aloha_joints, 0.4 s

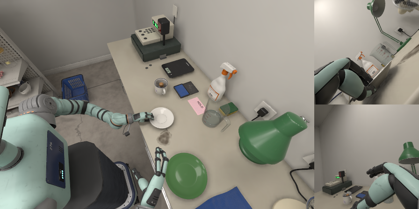R joints 26 55 13 134 106 -57 67, 400 -159 310, 3 93 -38, 89 14 43, 81, tips 13 -10 103, 18 89 104, 3 90 105. L joints 20 34 -38 120 -20 -56 81, 518 124 27, 75 -12 -65, -64 11 -76, 2, tips 13 -25 103, 18 -40 105, 4 -40 105. Torso joints 253. Camera 395 -272 757, 21 54 -82, 92 -39 -2
[0.347, 0.598, -0.661, 2.088, -0.353, -0.975, 1.420, 0.03, 0.013, -0.025, 0.103, 0.018, -0.040, 0.105, 0.004, -0.040, 0.105, 0.457, 0.959, 0.226, 2.341, 1.852, -0.991, 1.172, 1.00, 0.013, -0.010, 0.103, 0.018, 0.089, 0.104, 0.003, 0.090, 0.105, 0.253]

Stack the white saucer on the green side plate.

[0.373, 0.603, -0.646, 2.106, -0.298, -0.995, 1.394, 0.00, 0.017, -0.059, 0.087, 0.015, -0.020, 0.092, 0.005, -0.028, 0.098, 0.458, 0.959, 0.226, 2.340, 1.852, -0.991, 1.171, 1.00, 0.013, -0.010, 0.103, 0.018, 0.089, 0.104, 0.003, 0.090, 0.105, 0.253]
